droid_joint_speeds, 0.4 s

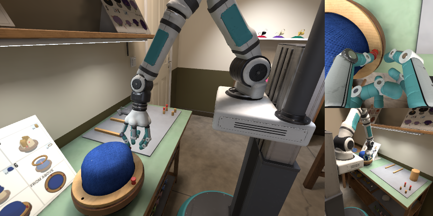R joints -25 30 123 34 23 146, 455 245 933, 3 25 -97, -88 -45 -14, 41, tips 0 -29 147, 28 -9 146, 17 23 146, -17 23 146, 20 7 93. Torso joints 767. Base. Camera 167 740 1349, 30 -86 -40, -94 -34 2

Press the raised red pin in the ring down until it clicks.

[-0.01, 0.10, -0.03, 0.10, -0.06, -0.10, 0.74, 0.000, 0.000, 0.000, 0.000, 0.000, 0.000, 0.000, 0.000, 0.000, 0.000, 0.000, 0.000, 0.000, 0.000, 0.000, 0.000, 0.000, 0.000, 0.000]
